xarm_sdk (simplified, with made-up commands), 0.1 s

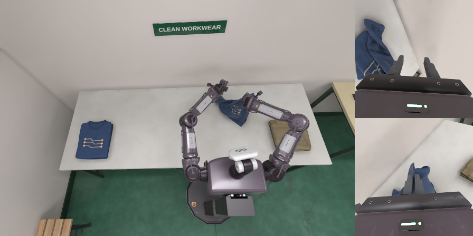R 652 -252 327, 66 -39 -64, -64 -73 -22, 4. L 765 -69 323, 60 -48 -64, 57 -31 76, 51. Base. Camera -110 266 1554, 44 4 -90, -1 -100 -4
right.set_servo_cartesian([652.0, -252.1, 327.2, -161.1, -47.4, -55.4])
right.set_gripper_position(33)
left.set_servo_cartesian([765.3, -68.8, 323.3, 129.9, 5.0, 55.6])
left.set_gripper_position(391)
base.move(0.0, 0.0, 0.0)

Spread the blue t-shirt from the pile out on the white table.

right.set_servo_cartesian([651.7, -252.0, 327.6, -161.1, -47.4, -55.5])
right.set_gripper_position(0)
left.set_servo_cartesian([750.3, -55.2, 342.5, 129.9, 5.0, 55.5])
